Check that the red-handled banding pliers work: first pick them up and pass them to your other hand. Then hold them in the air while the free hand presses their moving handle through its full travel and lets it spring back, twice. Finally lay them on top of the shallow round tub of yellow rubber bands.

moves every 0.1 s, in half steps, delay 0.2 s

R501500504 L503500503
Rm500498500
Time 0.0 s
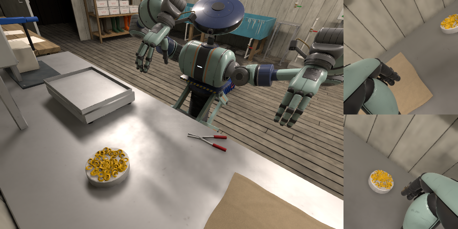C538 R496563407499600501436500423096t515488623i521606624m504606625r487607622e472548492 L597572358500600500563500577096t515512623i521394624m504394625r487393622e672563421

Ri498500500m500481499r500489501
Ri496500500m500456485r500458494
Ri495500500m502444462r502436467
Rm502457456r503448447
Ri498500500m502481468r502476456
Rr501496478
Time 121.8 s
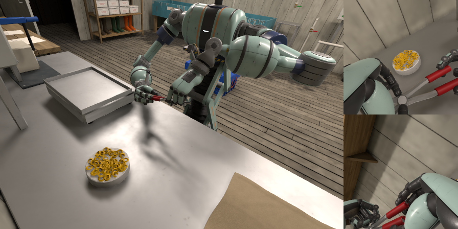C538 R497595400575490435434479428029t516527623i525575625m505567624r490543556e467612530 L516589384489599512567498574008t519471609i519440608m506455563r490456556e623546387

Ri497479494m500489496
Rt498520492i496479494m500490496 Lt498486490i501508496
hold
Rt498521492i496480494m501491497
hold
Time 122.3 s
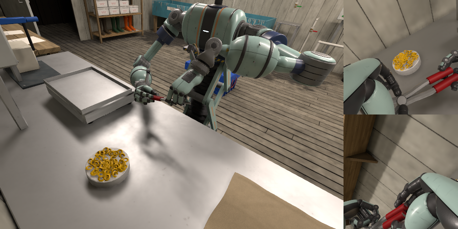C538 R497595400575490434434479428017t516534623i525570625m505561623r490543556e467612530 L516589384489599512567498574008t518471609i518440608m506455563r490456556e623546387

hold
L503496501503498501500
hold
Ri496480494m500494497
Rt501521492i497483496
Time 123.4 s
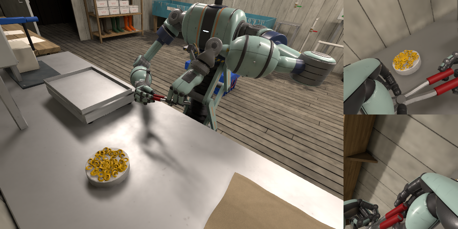C538 R496595400575490434434479428016t512534623i525571626m506559624r490543556e467612530 L516589384489599513567498575007t515468606i518437609m506455563r490457556e623546387

Rt500496500
R505498502t500498500
Rt500496500i500504500m500504500
hold
Ri500504499m500504499
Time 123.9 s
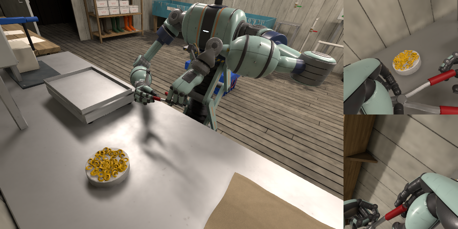C538 R497595400575490434434479428020t514532623i525572626m506561624r490543556e467612530 L516589384489598513567498575006t514467605i518437609m506455563r490457555e623546387

Rt500499500i500500499 Lt504491495i503512493
Rt500494501i500502500m501508501r500499503
R505496502t501492501i499503501m501510502r500498506
Rm500507502r500497507
Ri499500500r500499505
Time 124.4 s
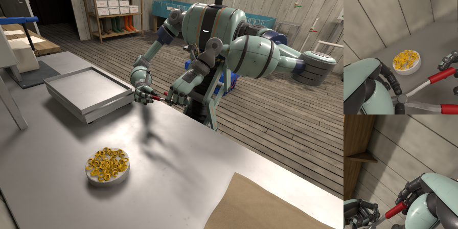C538 R497595400575490434434479428031t513526623i525577625m506569624r490542558e467612530 L516589384489598513566498575006t516467605i520438609m506455563r490457555e623546387

Rt501495501i500502500m500503501r500500504
Rt501495500
Ri500501500m500503500r500500502
Rt500499500i500498500m500501500
R505498502t500496500i500502500m500504500
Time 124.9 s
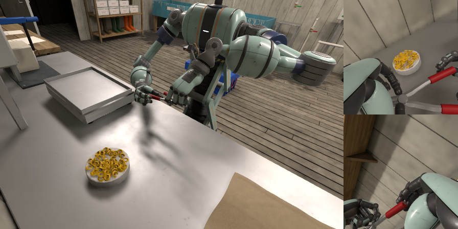C538 R497595400575490434434479428045t515518624i524580626m506576626r490541565e467612530 L516589384489598513566498575006t516467606i520438609m506455563r490457555e623546387

Ri500502500
Ri500501500
Rt500499500i500499500m500501500 Lt503491495
Rt500496500i500502500m500503500
Rm500503500
Rt500497500m500503500
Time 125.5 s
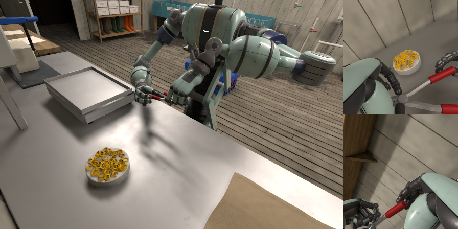C538 R497595400575490434434479428052t515514624i524581626m506580625r490540566e468612530 L516589384489598513566498575006t516467606i520438609m506455563r490457555e623546387

Rt500499500i500500499m500501500
Rt500497500i500503500m500503500
R504498500m500504500 Lt504491495i500512493
Rt500497500
hold
Ri500501500
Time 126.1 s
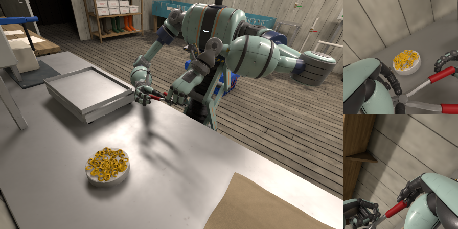C538 R497595400575490434434479428061t515509624i524585626m506585625r490540566e468612530 L516589384489598513566498575006t516468606i519438609m506455563r490457555e623546387

Rt501498500
Rt501494500i500504500m500503500
Rt501493500
Rt501493500
hold
R505496502t502493500i500503500m500503500
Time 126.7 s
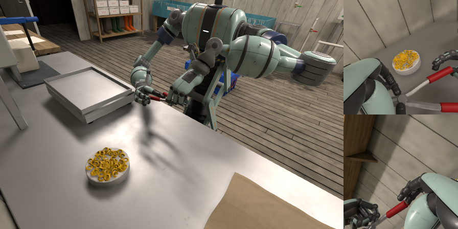C538 R497595399575490434434479428069t514505624i524589626m506589625r490540566e468612530 L516589384489598513567497574006t517468606i518438609m506455563r490457555e623546387

Rt502493500
Rm500503500
Rt501496500i500503500m500503500
Rt501496500i500504500m500504500
Lt501491496i502511493
